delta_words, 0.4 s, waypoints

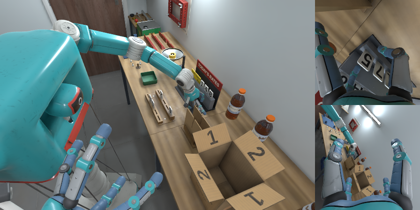R -72 258 122, 39 7 92, 92 -2 -39, 126, tips 0 -73 123, 72 0 123, 0 72 123, -72 0 123. L 210 718 684, 41 91 6, -85 40 -35, 61, tips 0 39 123, 99 0 106, 0 -35 124, -99 0 106. Base. Camera 779, -1 73 69, 100 1 0

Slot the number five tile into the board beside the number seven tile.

R right 0 tipaway 0 L left 9 up 46 near 1 tipnear 1 tipleft 1 open 4t500500500i500500499m500496500r500500499 B500500500
